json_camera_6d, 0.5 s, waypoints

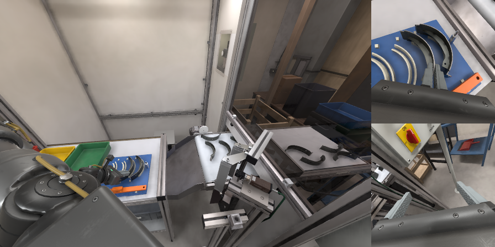R 461 573 273, 48 -1 88, 71 58 -39, 110. L -338 285 707, 37 28 89, 83 32 -45, 5. Base. Head 34 36. Camera 695, 0 -81 -58
{"right": {"position": [0.461, 0.573, 0.273], "rotation": [0.510, -0.811, -0.287, 0.713, 0.585, -0.386], "gripper": 0.110}, "left": {"position": [-0.338, 0.285, 0.707], "rotation": [0.411, -0.905, 0.109, 0.831, 0.323, -0.452], "gripper": 0.005}, "base": [0.000, 0.000, 0.000], "head": [0.600, 0.620]}

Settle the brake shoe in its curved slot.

{"right": {"position": [0.462, 0.573, 0.274], "rotation": [0.512, -0.812, -0.281, 0.707, 0.584, -0.398], "gripper": 0.110}, "left": {"position": [-0.336, 0.285, 0.710], "rotation": [0.397, -0.910, 0.118, 0.845, 0.312, -0.434], "gripper": 0.000}, "base": [0.000, 0.000, 0.000], "head": [0.598, 0.621]}
